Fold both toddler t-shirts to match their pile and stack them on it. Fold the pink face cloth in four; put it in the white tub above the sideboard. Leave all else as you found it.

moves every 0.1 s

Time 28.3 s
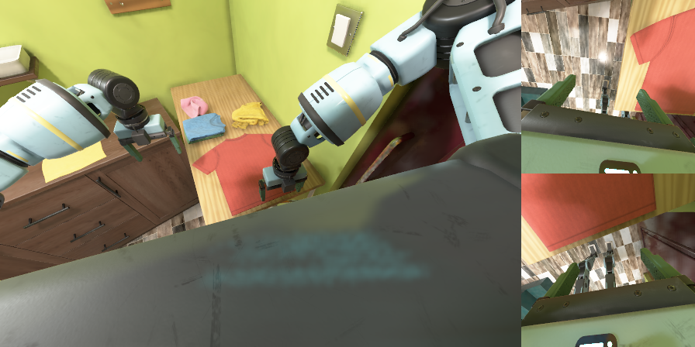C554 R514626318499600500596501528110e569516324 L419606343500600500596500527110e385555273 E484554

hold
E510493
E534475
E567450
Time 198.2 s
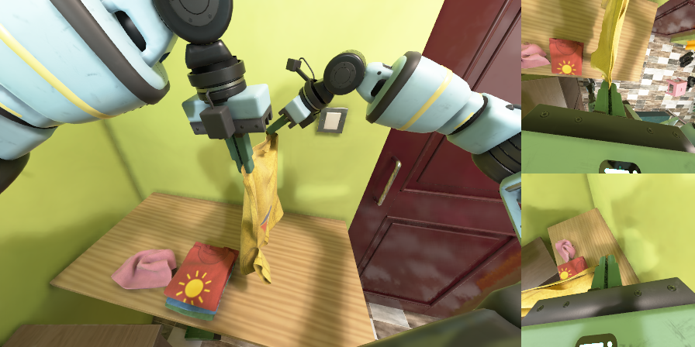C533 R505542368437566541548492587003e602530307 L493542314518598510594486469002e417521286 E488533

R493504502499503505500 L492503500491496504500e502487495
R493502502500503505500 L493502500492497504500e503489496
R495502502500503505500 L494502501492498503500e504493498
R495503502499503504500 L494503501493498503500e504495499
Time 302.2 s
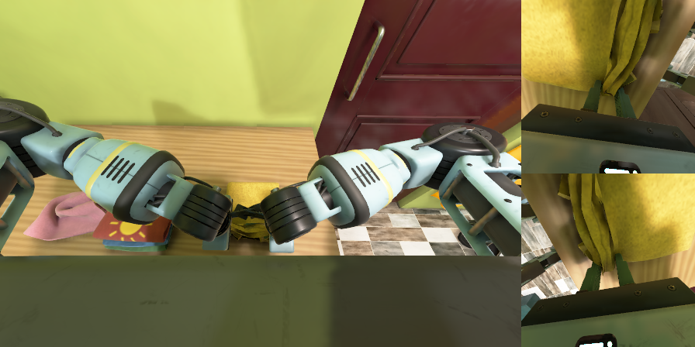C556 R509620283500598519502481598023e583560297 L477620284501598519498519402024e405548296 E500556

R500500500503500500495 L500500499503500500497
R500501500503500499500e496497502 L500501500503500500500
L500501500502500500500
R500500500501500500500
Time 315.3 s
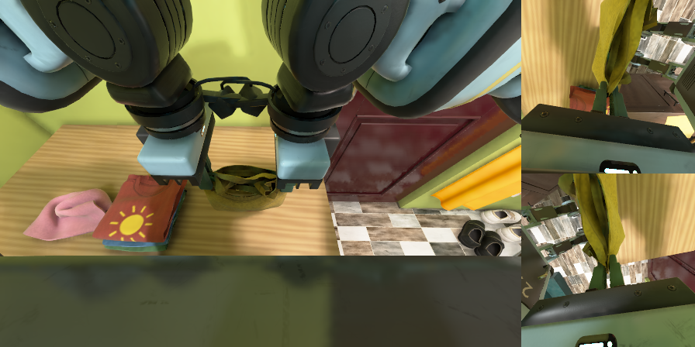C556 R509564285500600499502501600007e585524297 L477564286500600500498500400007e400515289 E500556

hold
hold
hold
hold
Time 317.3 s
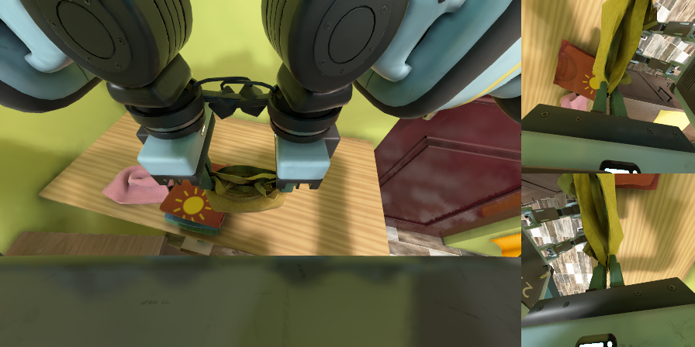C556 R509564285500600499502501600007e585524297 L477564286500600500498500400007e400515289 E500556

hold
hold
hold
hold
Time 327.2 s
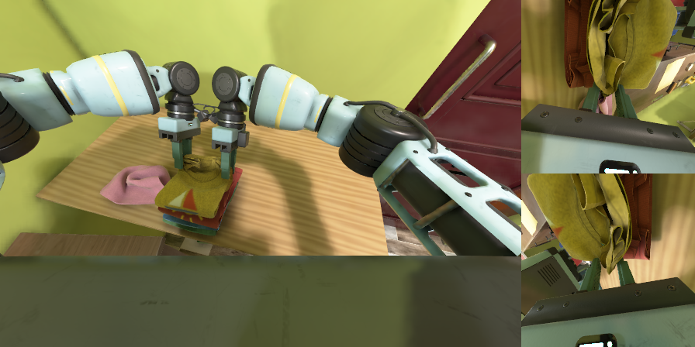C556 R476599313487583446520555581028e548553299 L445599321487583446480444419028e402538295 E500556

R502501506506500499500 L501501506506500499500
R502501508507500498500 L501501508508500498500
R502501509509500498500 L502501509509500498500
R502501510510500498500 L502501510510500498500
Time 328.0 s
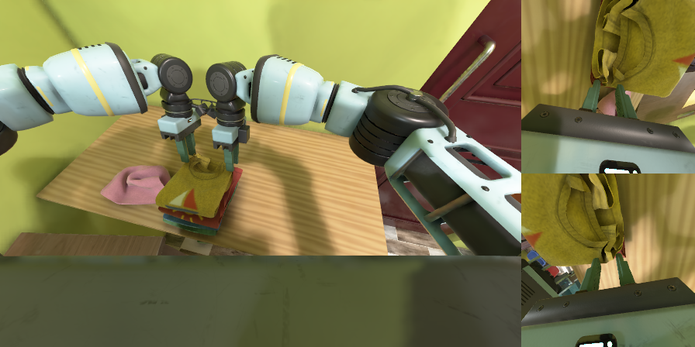C556 R478601322493596472523529593028e550547301 L447601331493596472477471407028e397536292 E500556

R504501516511500497500e503492500 L504501516511500497500
R504499518510500498500e501492501 L504500518511500497500
R505498518510500498500 L504499518510500498500
R504496516509500498500 L504497515509500498500
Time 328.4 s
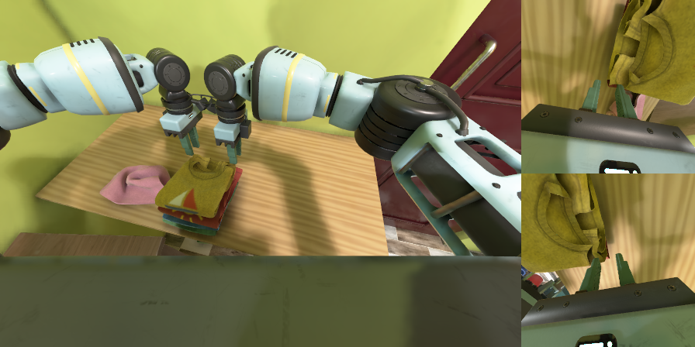C556 R480600329497599487524513596028e551543301 L449600338497599487476487404028e396535291 E500556

R504494514508500498500 L504494513507500498500
R503490511506500498500 L503489512506500499500e500493499
R502485510505500499500 L503485510505500499500e501489499
R502481508504500499500 L502481508504500499500
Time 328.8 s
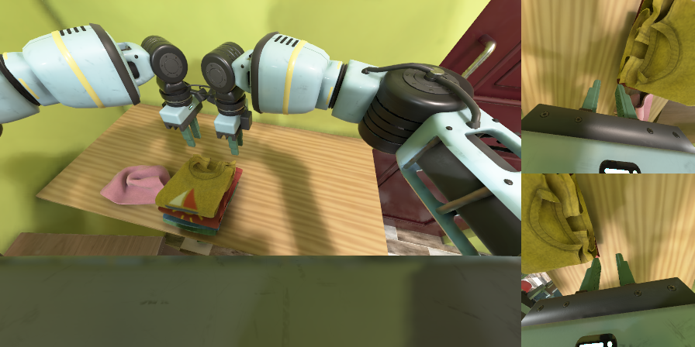C556 R481595335499600496524504597028e551540301 L450595343499600496476495403028e396533291 E500556

R502479507503500499500 L501480507503500499500
R501481505503500499500 L501481505503500499500
R500482504503500500500 L501482504503500499500
R500489502 L500489502
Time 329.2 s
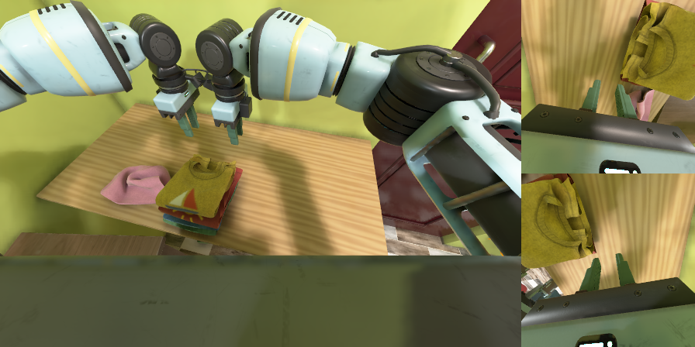C556 R482587337499600500524500597028e551535301 L451587345500600500476500403028e396530291 E500556

hold
L500500500
R500500500
E502499
E516492
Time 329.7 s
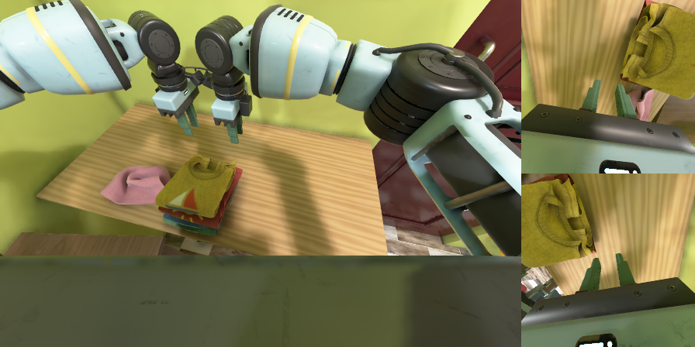C556 R482587337499600500524500597028e551535300 L451587345500600500476500403028e396529291 E500556

E543477
E578458
E609440
E632427
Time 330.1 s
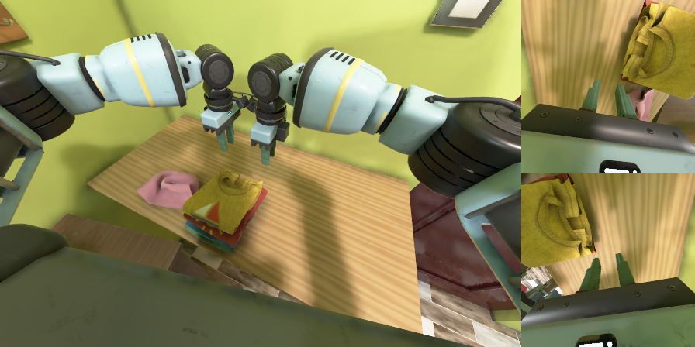C548 R511590335499600500549500587028e568538282 L483590352500600500451500413028e415532314 E515548

E643421
E641423
E625432
E597447
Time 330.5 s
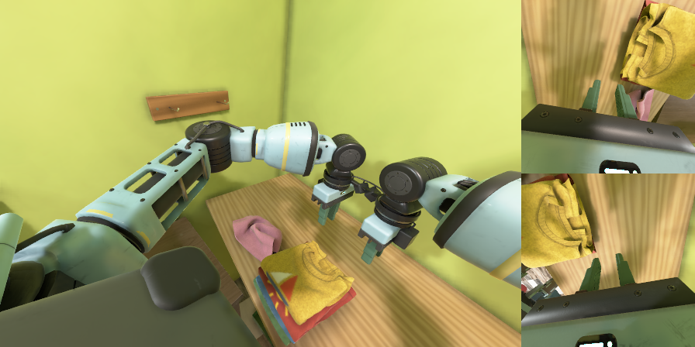C529 R569598308500600500590500544028e586545232 L555598337500600500410500455028e478540344 E550529

E561466
hold
hold
hold
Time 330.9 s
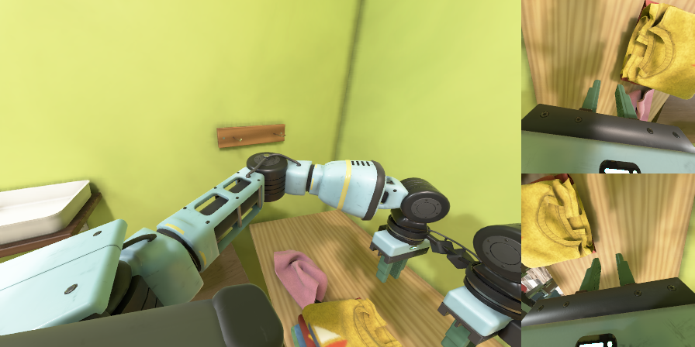C522 R585601291500600500597500525028e586548213 L577601322500600500403500475028e503543345 E562522

hold
hold
hold
R502499491500500500517 L496500506500500500522
R504498481 L491500512
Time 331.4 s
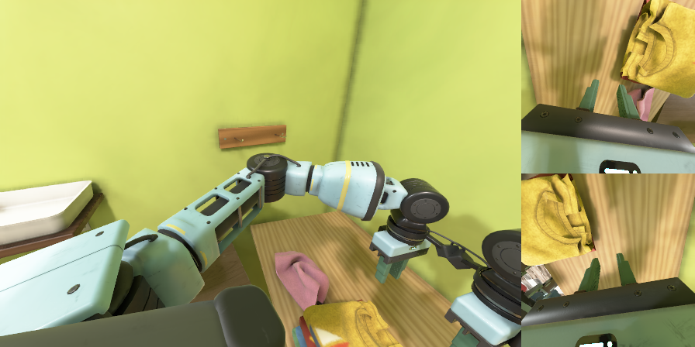C522 R586600288500600500597500524038e587548211 L576601324500600500403500475041e503543345 E562522

R505497475 L487500516
R505497473e515495474 L485500517
R505498471499499500500 L484500519e482497509
R504498468 L483500520
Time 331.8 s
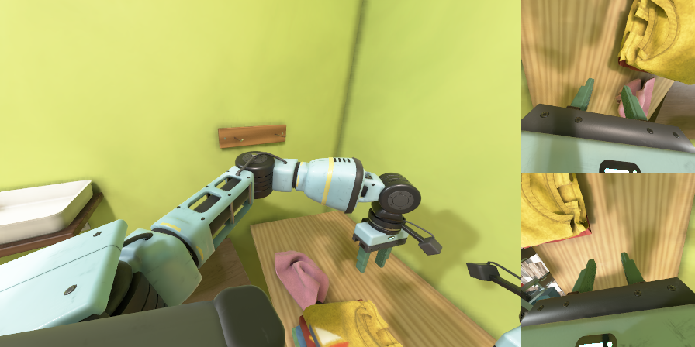C522 R588599276500600500597500525045e593546200 L570600331500600500403500475050e496543349 E562522

R504497466 L482499520
R505498463 L479501521
R505497462 L478500522
R504498461 L477500523
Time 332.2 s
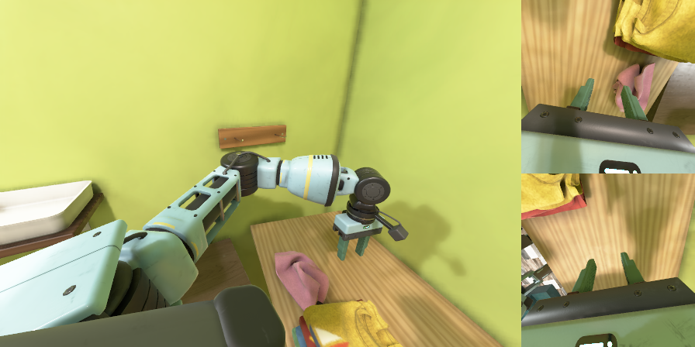C522 R590598260500600500597500525045e599546185 L561601341500600500403500475050e486544354 E562522

R504500459 L476500522
R504500458e506498459 L475500522
R503500457 L474501522e473499506
R502500456 L471502523
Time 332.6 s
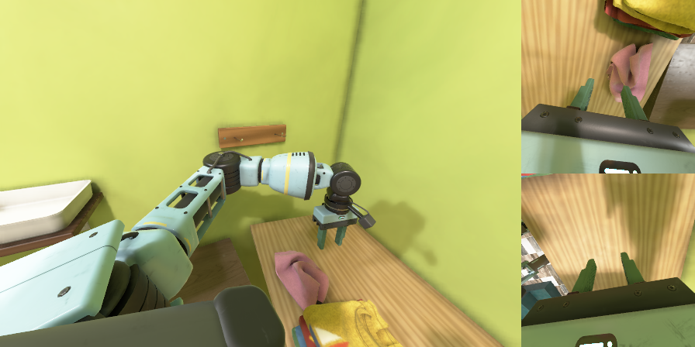C522 R592598242501600500597499525045e601546167 L550601350500600500403500475050e474545357 E562522

R500500456 L470503522
R499501456 L469506522
R499500456 L469507521
R499500457 L469509519
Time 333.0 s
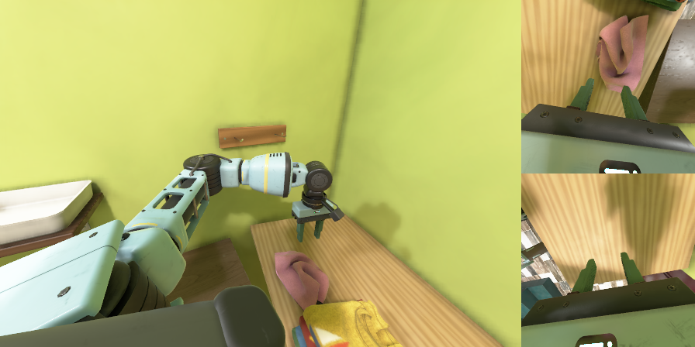C522 R591598223501600500597499525045e600547148 L537603360500600500403500475050e461547359 E562522

R499500458 L470510518
R498500459e487501460 L472511517
R498500460e484500460 L475511514e477504499
R498499462e483503463 L478511512
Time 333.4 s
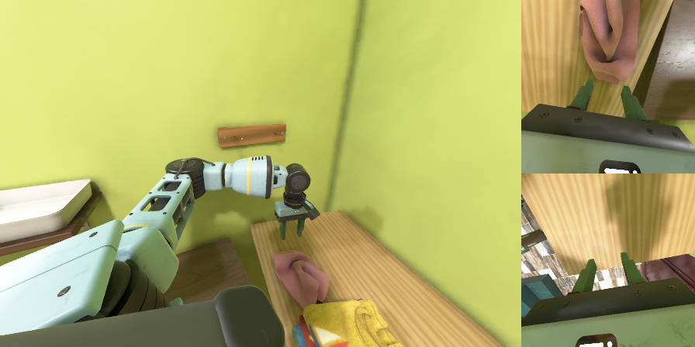C522 R591597205501600500597499525045e594548129 L525607366500600500403500475050e449550358 E562522

R500499466e482501465 L483511510
R499502467 L484516508
R499500470 L488516507
R499500472 L489519506
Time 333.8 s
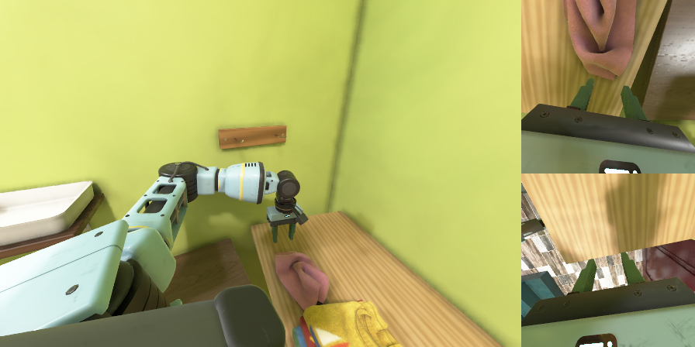C522 R591599191501600500597499525045e586550116 L519615370500600500403500475050e444552357 E562522

R499500475 L491519505
R499500479 L493517503
R499500487 L496511502
hold
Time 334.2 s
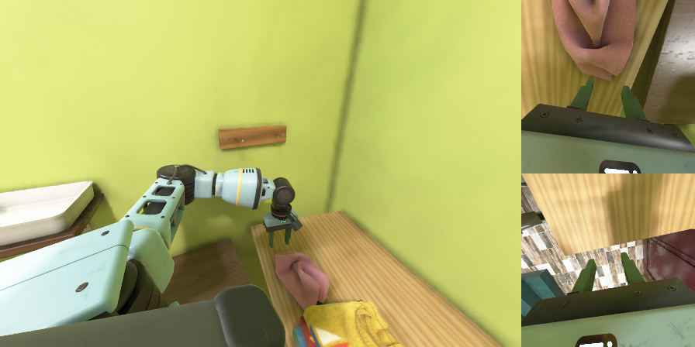C522 R591598184501600500597499525045e580551108 L517621371500600500403500475050e442554357 E562522

R500500500
hold
L501501500
L502506500
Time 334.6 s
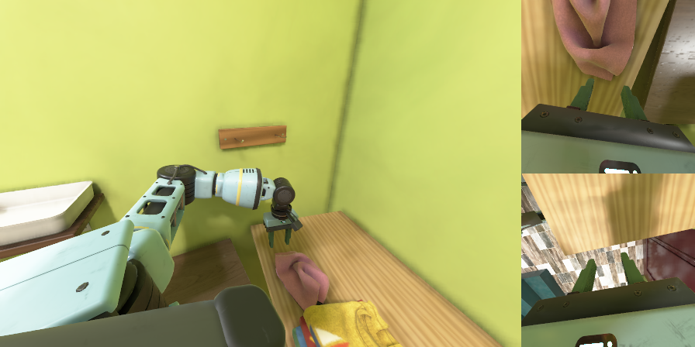C522 R591598184501600500597499525045e580551108 L517621371500600500403500475050e442554357 E562522

L504512500501500499500
L505516500
L504518500500500499500
L502520500500500498500
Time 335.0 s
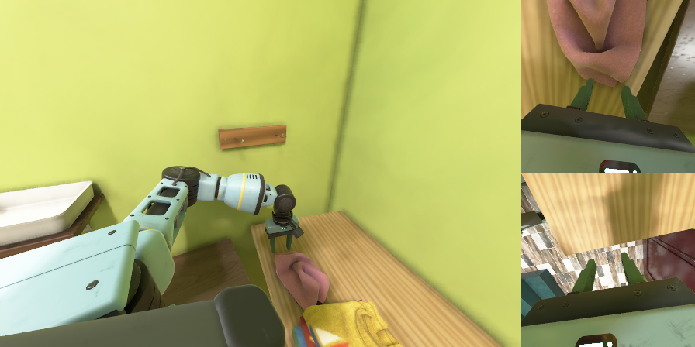C522 R591598184501600499597499525045e580551108 L519629372502600500403502475050e444555358 E562522

L501520499
L500518499
L500514499500500499500
L500508499
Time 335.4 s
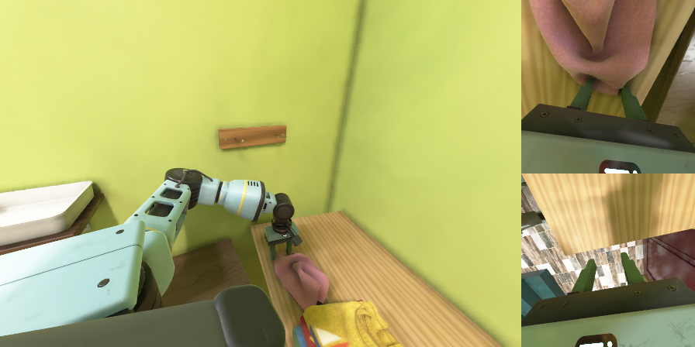C522 R591598184501600500597499525045e580551108 L519635371503600501403503475050e445557358 E562522

hold
hold
hold
L499503503
L498503507
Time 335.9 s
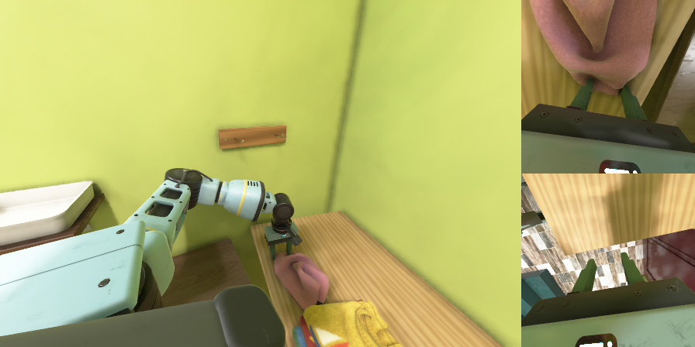C522 R591599184501600500597499525045e580551108 L519635372504600501403504475050e445557358 E562522

L497502510
L496502512
L496501513
L496501512
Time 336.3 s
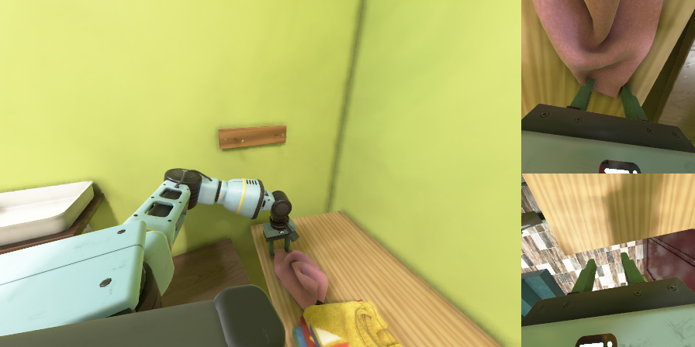C522 R591598184501600500597499525045e580551108 L518635377504600501403504475050e444557358 E562522

L496501511
L497501509
hold
L499501502
